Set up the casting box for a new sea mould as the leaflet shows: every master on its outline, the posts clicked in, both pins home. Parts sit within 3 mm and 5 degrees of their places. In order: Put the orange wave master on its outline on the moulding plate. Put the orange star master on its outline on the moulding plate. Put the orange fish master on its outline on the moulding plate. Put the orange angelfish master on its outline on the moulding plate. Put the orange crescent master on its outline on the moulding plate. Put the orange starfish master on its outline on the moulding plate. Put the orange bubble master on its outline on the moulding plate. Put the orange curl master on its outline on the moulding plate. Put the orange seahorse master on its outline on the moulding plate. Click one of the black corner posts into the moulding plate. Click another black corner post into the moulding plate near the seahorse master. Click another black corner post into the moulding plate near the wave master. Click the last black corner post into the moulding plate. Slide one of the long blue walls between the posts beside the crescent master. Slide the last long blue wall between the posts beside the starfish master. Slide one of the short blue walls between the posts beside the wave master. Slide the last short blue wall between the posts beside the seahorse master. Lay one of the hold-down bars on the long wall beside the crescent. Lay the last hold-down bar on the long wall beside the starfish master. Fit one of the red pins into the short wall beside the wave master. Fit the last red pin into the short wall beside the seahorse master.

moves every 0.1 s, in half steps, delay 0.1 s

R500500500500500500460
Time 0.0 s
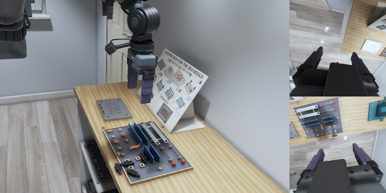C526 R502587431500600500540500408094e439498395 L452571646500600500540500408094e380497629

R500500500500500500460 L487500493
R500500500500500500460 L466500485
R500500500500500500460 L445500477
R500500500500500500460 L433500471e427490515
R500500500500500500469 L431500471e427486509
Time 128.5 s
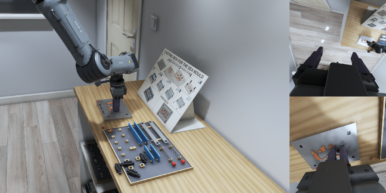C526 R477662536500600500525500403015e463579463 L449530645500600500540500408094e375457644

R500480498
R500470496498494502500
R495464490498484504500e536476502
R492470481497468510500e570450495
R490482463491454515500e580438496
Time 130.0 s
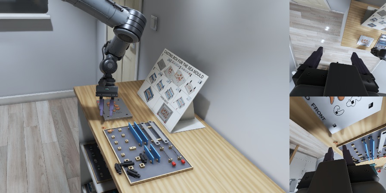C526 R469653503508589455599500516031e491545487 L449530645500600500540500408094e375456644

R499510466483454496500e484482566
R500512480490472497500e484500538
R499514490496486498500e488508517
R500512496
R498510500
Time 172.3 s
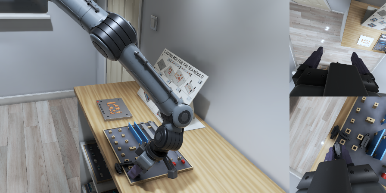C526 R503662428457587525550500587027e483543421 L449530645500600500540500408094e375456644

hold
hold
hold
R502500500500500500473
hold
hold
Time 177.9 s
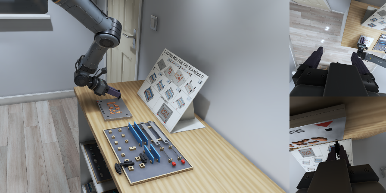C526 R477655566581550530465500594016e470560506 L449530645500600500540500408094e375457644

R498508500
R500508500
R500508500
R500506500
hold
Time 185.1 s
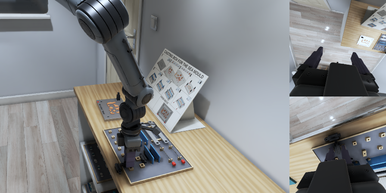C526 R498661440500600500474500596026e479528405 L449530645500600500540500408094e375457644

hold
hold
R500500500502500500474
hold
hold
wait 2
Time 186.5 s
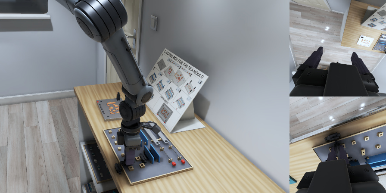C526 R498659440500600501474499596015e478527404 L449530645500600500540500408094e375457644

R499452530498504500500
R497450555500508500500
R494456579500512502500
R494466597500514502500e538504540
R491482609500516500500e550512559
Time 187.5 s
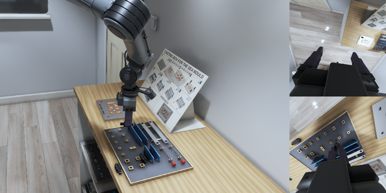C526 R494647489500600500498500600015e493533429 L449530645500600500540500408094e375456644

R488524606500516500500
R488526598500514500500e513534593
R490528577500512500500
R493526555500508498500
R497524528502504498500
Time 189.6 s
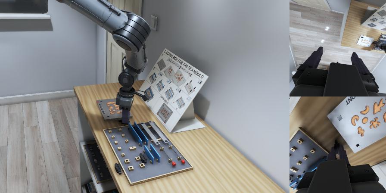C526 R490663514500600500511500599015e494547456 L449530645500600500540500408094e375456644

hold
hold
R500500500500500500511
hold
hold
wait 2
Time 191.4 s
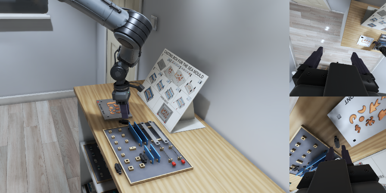C526 R490656514525597497512500599026e494547458 L449530645500600500540500408094e375456644

R498496502495500454500
R498496500496500462500
R498496500497500474500
R498498502498500484500
R500502500
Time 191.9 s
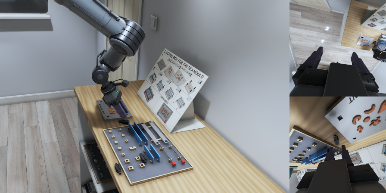C526 R489655514555583494511499599026e489555466 L449530645500600500540500408094e375456644

R500508500
R502508500
R500506500
hold
hold
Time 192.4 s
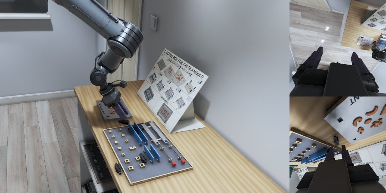C526 R490656514557582494512500599026e488556466 L449530645500600500540500408094e375456644

hold
R500512500500498500500
R500526498
R498528498
R498522500
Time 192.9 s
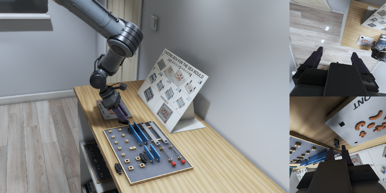C526 R489661514557582494511500599026e488556468 L449530645500600500540500408094e375456644

R500518500
R500514500500498500500
R500508500
hold
hold
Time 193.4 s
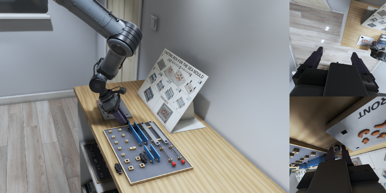C526 R489664514557582494510500600026e488556470 L449530645500600500540500408094e375456644

R500500500500500500474
hold
hold
hold
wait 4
R500490500
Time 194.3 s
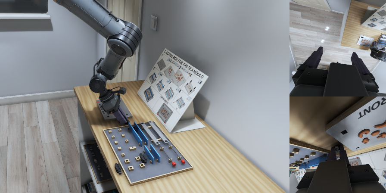C526 R489664514557582494510500600016e488556470 L449530645500600500540500408094e375456644

R500480500
R500470498500504502500
R498464500500508504500e500504484
R498466502501518510500
R496474502504532518500
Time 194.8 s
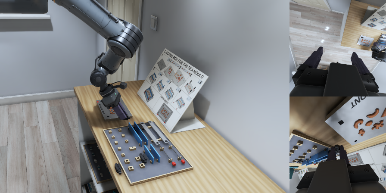C526 R489656514553584491517499599016e488557466 L449530645500600500540500408094e375457644

R492490503507546525500
R492502505511556529500e500498502
R491504509517562532500e519472506
R491502511521564532500e521472488
R489502513525564530500
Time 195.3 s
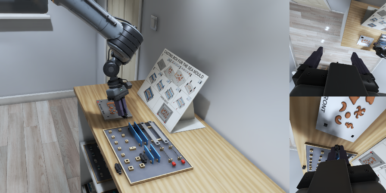C526 R487655516520597484565499576016e489555464 L449530645500600500540500408094e375457644

R487502515529564525500
R492502519532564521500
R496500520534562519500
R498500518537562512500
R500500520539564508500
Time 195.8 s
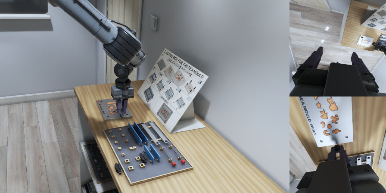C526 R485655521498600506595500530016e487556450 L449530645500600500540500408094e375457644

R500498520539564504500
R504496522538564498500
R506498520539564492500
R506498518539564488500
R510496515536564482500
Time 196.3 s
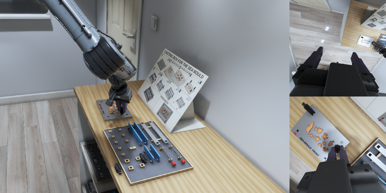C526 R486654527516590542593501463016e473561426 L449530645500600500540500408094e375457644

R512494515534564479500
R509492511530562477500e421556494
R509492509526560475500e397576516
R508496503521558472500e402578544
R508496499517556470500
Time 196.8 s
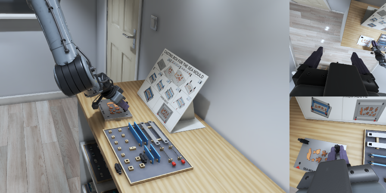C526 R490653530558569542558501418016e451577427 L449530645500600500540500408094e375457644

R506496497512546475500
R500500500506532483500
R498502500501518490500
R498504500500508496500
R498506500
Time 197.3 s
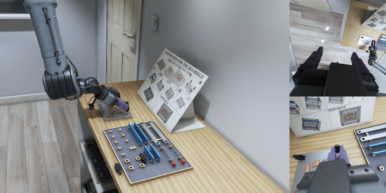C526 R491653529577557528534500406016e442585440 L449530645500600500540500408094e375457644

R498506498
R498506500
R500506500
R500504500
R500502500
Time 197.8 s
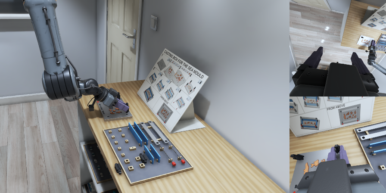C526 R491654529577558528534500406016e441586440 L449530645500600500540500408094e375457644

hold
hold
R500500502
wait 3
R500504500
R500508498
R498508498
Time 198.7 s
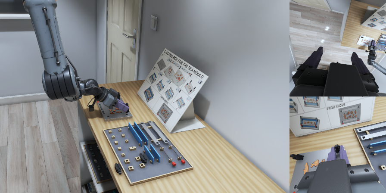C526 R491655529577558528534500406016e441586441 L449530645500600500540500408094e375457644

R498508500
R500510500
R500508500
R500506500
hold
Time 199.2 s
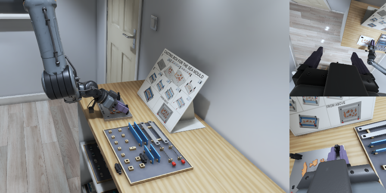C526 R490656529577557528534501406016e440586441 L449530645500600500540500408094e375457644

hold
R502502500
R502496500
R502498500
R504502500
R502506500
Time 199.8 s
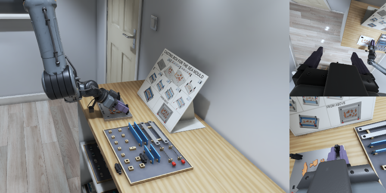C526 R491656529577558528534500406016e441586441 L449530645500600500540500408094e375457644

R500506500
R500504500
hold
hold
R502506500
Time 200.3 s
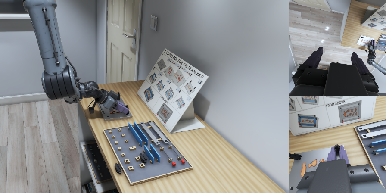C526 R491657529577558528534500406016e441586441 L449530645500600500540500408094e375457644

R502514502
R504516502
R504520502
R504522502
hold
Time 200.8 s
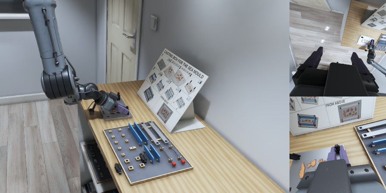C526 R491658529578556529534501406016e439587443 L449530645500600500540500408094e375457644

hold
hold
R502510502e510498501
R502504500
R500498500
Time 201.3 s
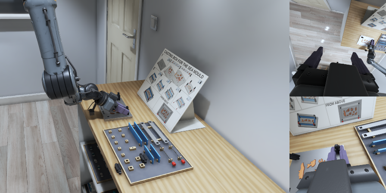C526 R491659529578556529534500406016e441586442 L449530645500600500540500408094e375457644

R500492500498500502500
hold
R500494500
hold
hold
R500500500502500500510
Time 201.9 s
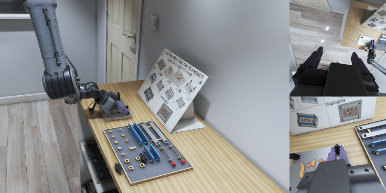C526 R491658529577557528534499406016e441586442 L449530645500600500540500408094e375457644

R500504500
hold
hold
hold
hold
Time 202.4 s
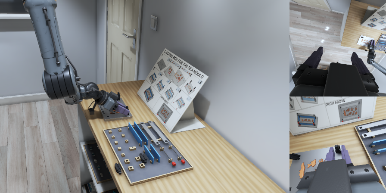C526 R491658529577557528534500406026e441586442 L449530645500600500540500408094e375457644

hold
hold
R500492500500500500538
R500482500
R500470500
R500462500
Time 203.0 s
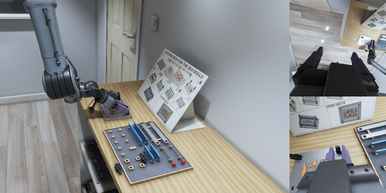C526 R491654529577557528534500406039e441586441 L449530645500600500540500408094e375457644

R500464498
R501472494498500502500
R500484478497500506500e516486474
R500496460497500510500
R501504432494498517500
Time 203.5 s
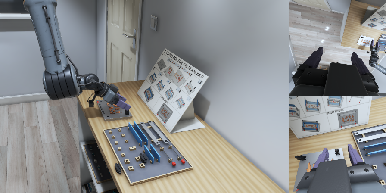C526 R491648525574561527534500406064e444582434 L449530645500600500540500408094e375456644

R499506408490498525500
R499506392489498529500
R499506386489498531500
R498506384489498533500e524404401
R496506384487498533500e526400415
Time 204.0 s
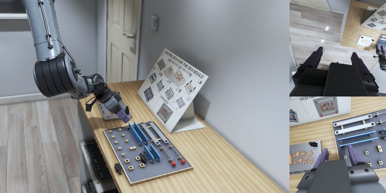C526 R490650496554581521536500407064e449563407 L449530645500600500540500408094e375457644

R496504382487498533500
R494504380487498533500
R496506378487498533500
R496506380487498533500
R494508380485498536500
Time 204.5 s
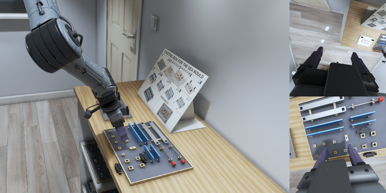C526 R489651463527596511538500408064e454539393 L449530645500600500540500408094e375456644

R494512382485500534500
R497514394489500529500
R497516412490500525500
R498516440492500519500
R498516464495500511500
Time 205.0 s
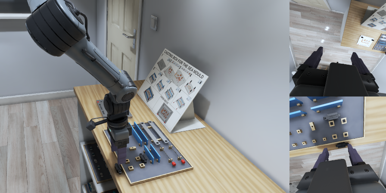C526 R488655437502600501539500408064e457532391 L449530645500600500540500408094e375456644

R498516484498500504500
R499514494
R500510500
hold
R500502500
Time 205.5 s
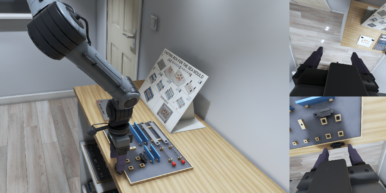C526 R488658435500600500539500408064e457534392 L449530645500600500540500408094e375456644

hold
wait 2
R500512500
R500526500
R500528502
R500524500
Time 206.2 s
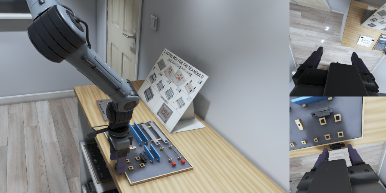C526 R488661435500600500539500408064e456538393 L449530645500600500540500408094e375456644

R500518500
R500514500
R500508500
hold
hold
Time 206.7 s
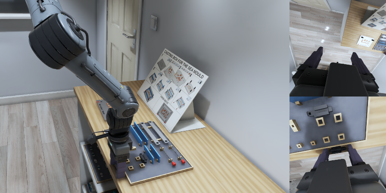C526 R488665435500600500539500408064e456541394 L449530645500600500540500408094e375456644

hold
R502500500498500500460
R500500500498500500460
R500500502500500500460
hold
hold
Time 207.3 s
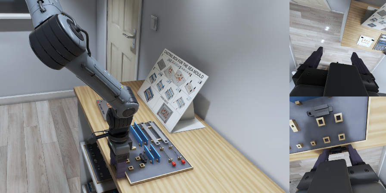C526 R488665435500600500539499408062e456541394 L449530645500600500540500408094e375456644

R500500500500500502460
R500500500500500502490
R500500500500500500490
R500500500500500500490
hold
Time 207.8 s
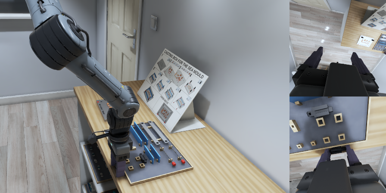C526 R488665435500600500539500408052e456541394 L449530645500600500540500408094e375456644

R500500500
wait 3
R500490500
R500480500
R502472500500498500500
R503466506500496500500
